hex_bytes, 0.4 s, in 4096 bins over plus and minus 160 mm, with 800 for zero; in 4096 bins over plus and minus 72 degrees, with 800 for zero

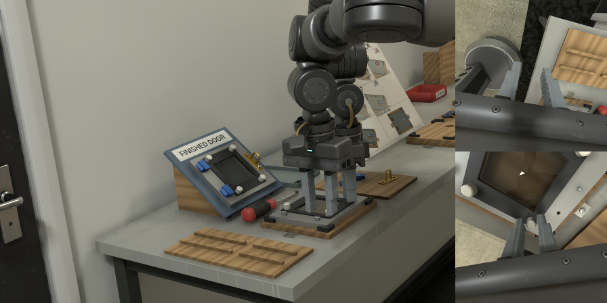R 201 525 1457, 0 100 0, -11 0 99, 20. L 112 441 1178, 0 100 0, -79 0 62, 31. Base. Camera 560, -3 27 96, 99 11 0

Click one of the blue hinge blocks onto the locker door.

7FB8266DA8007FF80ED28800800800800800800B87800800800
